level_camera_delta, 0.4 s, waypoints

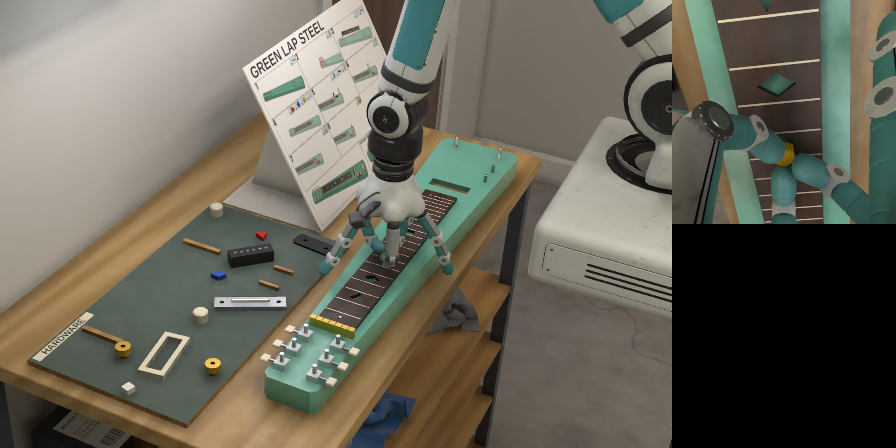R 116 920 1347, 0 100 0, -7 0 100, 11, tips 0 -13 132, 96 -31 143, 8 11 132, -8 11 132, -90 -30 145. Base. Camera 976, 2 54 84, 100 -4 0

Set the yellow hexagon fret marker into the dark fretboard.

R500505500501500500489t500504497i504499497m497497497r502497498l500500500
